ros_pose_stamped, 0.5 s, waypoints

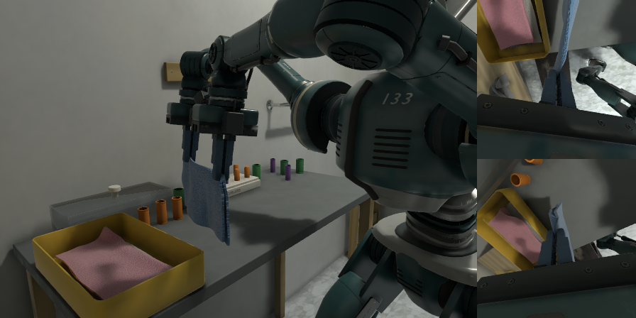R 389 -275 204, 14 1 -99, -99 -3 -14, 4. L 377 -89 203, 13 0 -99, -99 -3 -13, 4. Base. Camera 564 452 345, -37 -91 -20, -92 39 -2
right_pose: {position: {x: 0.3894, y: -0.2753, z: 0.2036}, orientation: {x: -0.717, y: 0.693, z: -0.048, w: 0.051}}
right_gripper: {position: 0.0043}
left_pose: {position: {x: 0.3772, y: -0.0893, z: 0.2030}, orientation: {x: -0.718, y: 0.694, z: -0.045, w: 0.045}}
left_gripper: {position: 0.0043}
base: {forward: 0.0000, left: 0.0000, turn_left: 0.000}

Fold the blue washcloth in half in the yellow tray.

right_pose: {position: {x: 0.4047, y: -0.2751, z: 0.2056}, orientation: {x: -0.728, y: 0.682, z: -0.055, w: 0.056}}
right_gripper: {position: 0.0000}
left_pose: {position: {x: 0.3881, y: -0.0891, z: 0.2048}, orientation: {x: -0.727, y: 0.682, z: -0.052, w: 0.055}}
left_gripper: {position: 0.0000}
